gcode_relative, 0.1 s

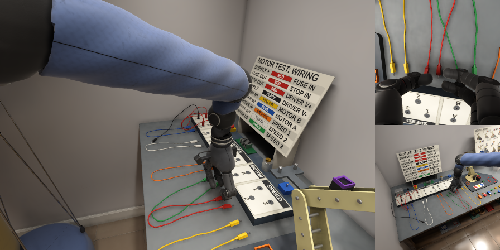R 819 -453 48, 2 -7 -100, 8 99 -7, 19, tips 0 -22 159, 15 20 160, -15 20 160. Base. Camera 543 -840 538, 34 81 -47, 92 -39 0

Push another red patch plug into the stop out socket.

G91 G1 X-2.9 Y0.2 Z-8.8 A0.0 B0.0 C0.0 S19.6
